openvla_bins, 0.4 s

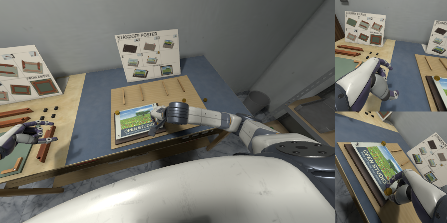R -45 61 581, 1 56 83, -68 -61 41, 3, tips 3 33 124, 27 58 126, 7 45 69, -10 42 62, -21 41 56. L -485 85 467, 48 8 87, 66 63 -42, 38, tips 11 -9 124, 21 -88 125, 5 -36 72, -9 -34 63, -20 -35 59. Base. Head -15 56. Camera 584, 0 -56 -83

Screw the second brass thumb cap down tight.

128 128 128 128 128 128 0 132 127 127 122 131 128 128 128 128 128 128 128 128 128 128 128 128 128 128 128 128 99 128 128 128 128 128 128 128 128 128 128 128 128 128 128 128 128 128 128 128 128
